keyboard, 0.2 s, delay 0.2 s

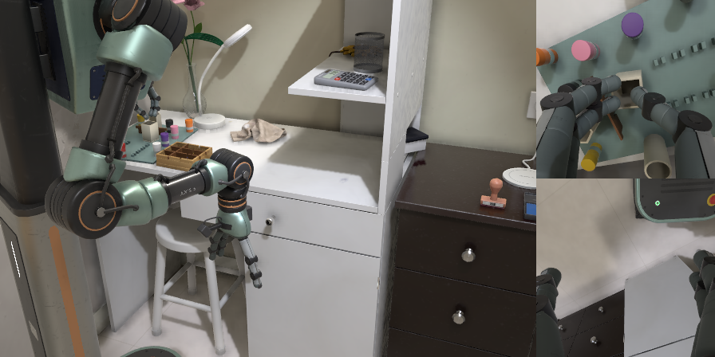R -85 699 1029, 0 100 0, -64 0 77, 126, tips 0 -75 146, 12 74 147, -12 74 147. L -412 605 1800, 21 98 -3, -68 13 -72, 9, tips 0 14 145, 12 -13 147, -12 -12 147. Base. Camera 1462, -1 43 90, 100 2 0

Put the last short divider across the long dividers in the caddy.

L> a15 f5 w21 k1 q8 l2 x1
